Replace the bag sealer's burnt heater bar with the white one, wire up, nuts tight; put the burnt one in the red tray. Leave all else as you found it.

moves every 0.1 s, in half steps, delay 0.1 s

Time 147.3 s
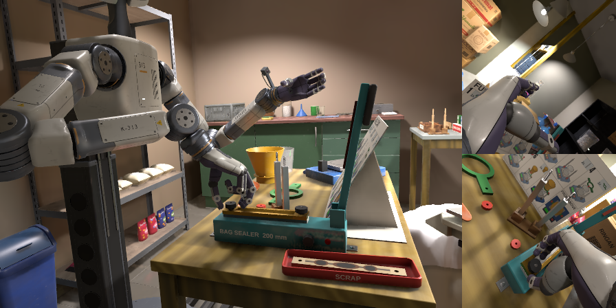C509 R497559433500600500599500514036t515521624i524572625m506573625r490540566l479539560e403513385 L555486504494488401403522503096t515512623i521394624m504394625r487393622l472396602e475542589

R500500503500464500500
R502500501500430500500
R502500497500414500500
R501500496500412500500
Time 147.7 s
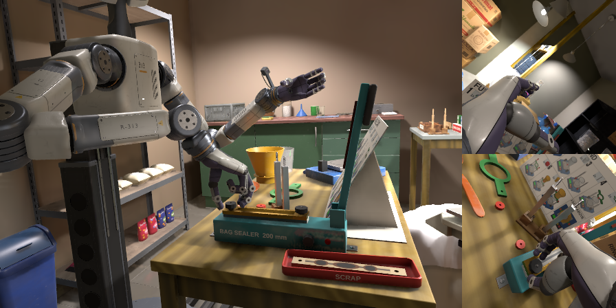C509 R497559434500600499589501545036t515521624i524572625m506572625r490540566l479539560e406505381 L555486504494488401403522503096t515512623i521394624m504394625r487393622l472396602e475542589

R501500498502412501500
R500500500502404501500
R500500503503406500500
R500498503501438498500
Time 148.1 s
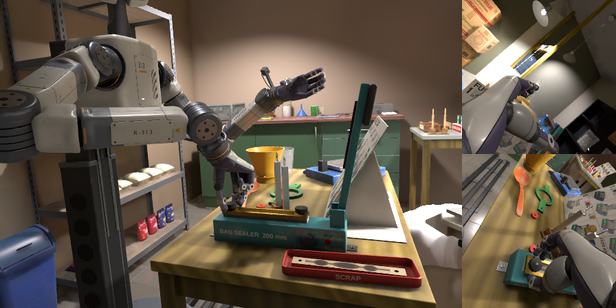C509 R497559433499600499543501590036t515521624i524572625m506572625r490540566l479539560e415508382 L555486504494488401403522503096t515512623i521394624m504394625r487393622l472396602e475542589

hold
R498500499500496500500
hold
hold
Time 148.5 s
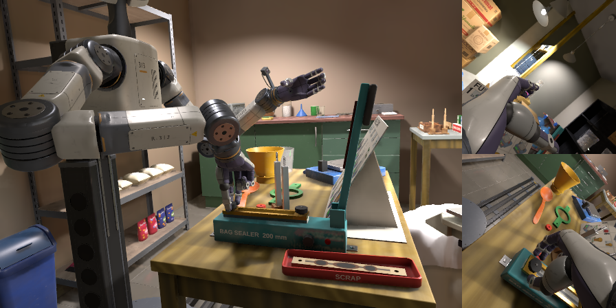C509 R497559434500600500526500597036t515521624i524572625m506572625r490540566l479539560e418510383 L555486504494488401403522503096t515512623i521394624m504394625r487393622l472396602e475542589

Rt500505500i500496500m500495500
hold
Rt500505500i500496500m500495500
Rt500504500i500496500m500495500
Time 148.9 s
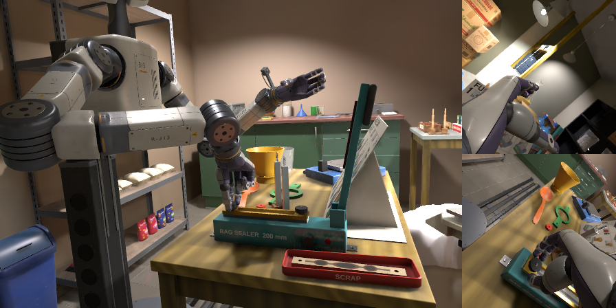C509 R497559434500600500526500597029t515525624i524569625m506568625r490540566l479539560e418510383 L555486504494488401403522503096t515512623i521394624m504394625r487393622l472396602e475542589

Rt500504500i500496500m500495500
Rt500504500i500496500m500495500
Rt500499500i500495500m500499500
Rt500506498i499498499m500497498l500500499
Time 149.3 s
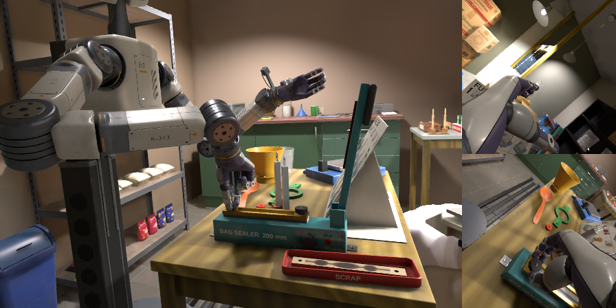C509 R497559434500600500526500597021t515528625i524565626m506564626r490540566l479539560e418510383 L555486504494488401403522503096t515512623i521394624m504394625r487393622l472396602e475542589

Rt501516495i499494498m499492496r500501498l500500498
Rt502523493i498491497m499489496r500500497l501500497
R500500500500510500500t502517495i499492498m500492497r500500497
R500500500500544500500t502517495i499491498m500491497r500500497l501500497
R500500500500578500500t502518494i499491497r500500497
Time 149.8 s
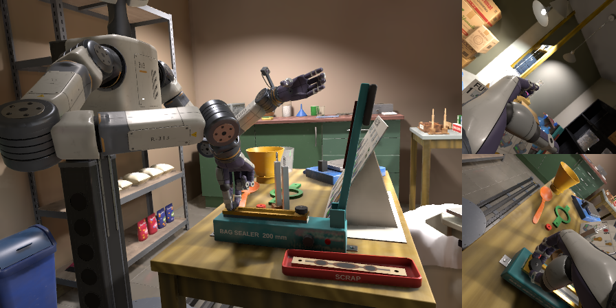C509 R497559434500600500528500596018t515530624i524564625m506562625r490540563l479539557e417509383 L555486504494488401403522503096t515512623i521394624m504394625r487393622l472396602e475542589

R499500502500596500500r500500497l500500498e443476491
R500500503500598500500t502521493i498490497m500490496r500500497l500500498e443526514
R500500503500598500500t503522492i498490497m500489495l500500498e448572539
R500500500500602500500t504525491i498490497m499489495r500501498l500501498e461592554
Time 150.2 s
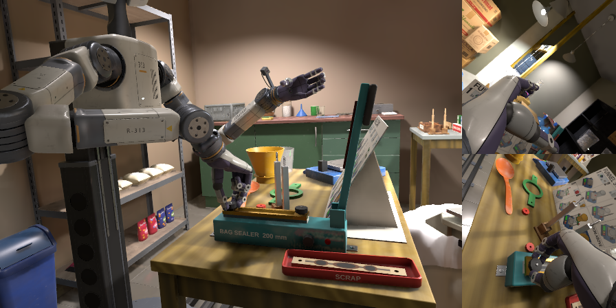C509 R497559434500600500583500555018t513530624i524563625m507562625r491540559l479539554e404511384 L555486504494488401403522503096t515512623i521394624m504394625r487393622l472396602e475542589

R500500500500602500500t506525491
R503500500500600500500m499488495r499501498l500501499
R503500500500602500500
R503500500497602500500
